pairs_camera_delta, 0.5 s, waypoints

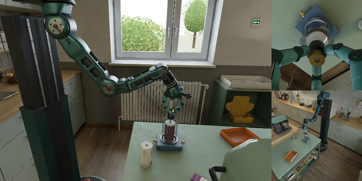R 194 115 895, 0 93 36, -98 7 -18, 30, tips 0 -23 151, 20 12 152, -21 12 152. Base. Camera 640, 0 -94 -35

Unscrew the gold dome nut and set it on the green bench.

position x=-1 y=+0 z=+0 rotation rx=-0.1 ry=-0.3 rz=+0.0 grip=-8 thumb thumb_x=+0 thumb_y=+4 thumb_z=+0 index index_x=-5 index_y=-3 index_z=-2 middle middle_x=+6 middle_y=-3 middle_z=-1 | base forward=+0 left=+0 turn_left=+0.0
